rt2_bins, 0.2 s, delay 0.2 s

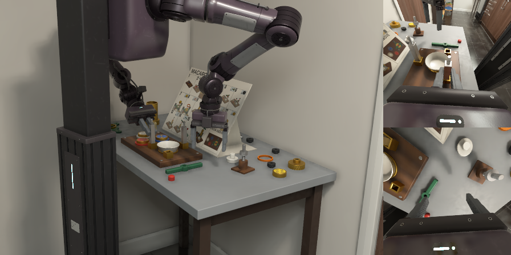R 242 -199 92, 0 1 -100, 46 -89 0, 94. L 227 78 85, -20 -84 -50, -97 24 0, 15. Base. Camera -944 -1235 630, 70 66 -29, 69 -72 2

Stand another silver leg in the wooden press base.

0 128 128 128 128 128 128 36 128 128 128 129 128 128 180 128 128 128
